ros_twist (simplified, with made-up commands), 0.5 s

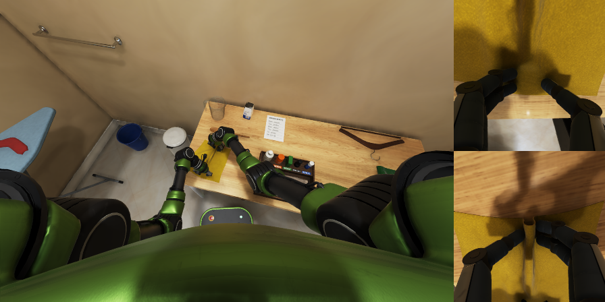R 573 49 14, 1 0 -100, -39 -92 0, 14, tips 0 -15 142, 12 17 144, -12 17 144. L 393 132 17, 0 0 -100, -39 -92 0, 33, tips 0 25 145, 12 -25 146, -12 -25 146. Base. Camera 94 -2 942, 44 -2 -90, -4 -100 0

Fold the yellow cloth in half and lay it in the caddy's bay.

right_twist: {linear: {x: -0.001, y: 0.001, z: -0.003}, angular: {x: 0.00, y: 0.00, z: 0.00}}
right_gripper: {position: 0.021}
right_thumb: {thumb_x: 0.000, thumb_y: -0.012, thumb_z: 0.006}
right_index: {index_x: 0.000, index_y: 0.006, index_z: 0.004}
right_middle: {middle_x: 0.000, middle_y: 0.007, middle_z: 0.004}
left_twist: {linear: {x: -0.001, y: 0.001, z: 0.000}, angular: {x: 0.00, y: 0.00, z: 0.00}}
left_gripper: {position: 0.004}
left_thumb: {thumb_x: 0.000, thumb_y: -0.025, thumb_z: -0.007}
left_index: {index_x: 0.000, index_y: 0.020, index_z: -0.005}
left_middle: {middle_x: 0.000, middle_y: 0.021, middle_z: -0.005}
cmd_vel: {linear: {x: 0.000, y: 0.000}, angular: {z: 0.000}}
